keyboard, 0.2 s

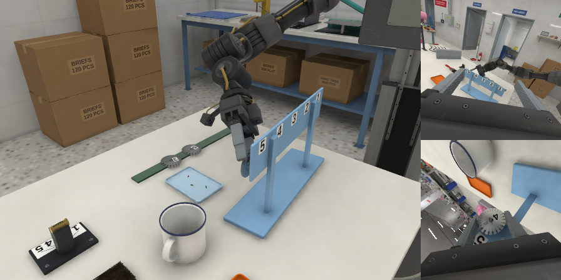R 66 345 533, 10 55 -83, 40 74 54, 59. L 506 61 539, -97 7 24, 24 -7 97, 110. Camera 496, -1 49 87, 100 2 0

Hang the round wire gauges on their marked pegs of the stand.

R> a3 w3 x13
